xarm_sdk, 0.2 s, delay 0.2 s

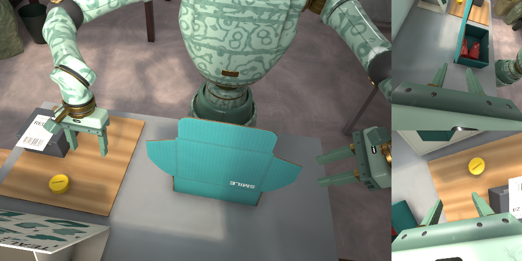R 592 -339 915, 16 -1 -99, -8 -100 0, 70. L 638 207 1018, -5 -70 -71, -100 5 2, 44. Base. Camera 1025 -32 1557, -64 -6 -77, -14 99 4
right.set_servo_cartesian([592.4, -339.4, 914.5, -179.9, -9.5, -4.4])
right.set_gripper_position(541)
left.set_servo_cartesian([637.5, 207.2, 1017.5, 178.1, -44.5, -91.4])
left.set_gripper_position(340)
base.move(0.0, 0.0, 0.0)

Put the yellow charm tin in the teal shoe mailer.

right.set_servo_cartesian([645.2, -409.9, 885.5, -180.0, -9.5, -2.8])
left.set_servo_cartesian([637.4, 207.2, 1017.6, 178.1, -44.5, -91.4])
